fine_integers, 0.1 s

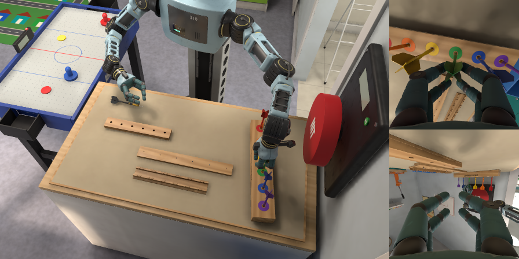R 452 -51 121, 33 92 -19, -94 34 0, 15, tips 18 -16 131, 19 16 131, -19 16 131, -19 -16 131. L 513 530 147, -4 -4 -100, 85 53 -5, 15, tips 18 16 130, 19 -15 131, -19 -13 130, -19 12 130. Base. Camera 1136 592 1142, -51 -28 -81, -48 88 0
45230,-5082,12068,-10578,15118,8788,1538,1818,-1569,13135,1857,1589,13134,-1857,1641,13136,-1857,-1612,13131,51340,53020,14744,-15148,-27371,836,1480,1828,1591,12958,1857,-1509,13095,-1857,-1261,13044,-1857,1228,13023,0,0,0

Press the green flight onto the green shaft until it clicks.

45224,-5079,12055,-10571,15109,8793,1548,1817,-1575,13132,1857,1597,13141,-1857,1630,13163,-1857,-1611,13147,51338,53017,14727,-15125,-27388,838,3406,1828,2455,13104,1857,-2488,13044,-1857,-2190,13084,-1857,2186,13061,10,-13,5
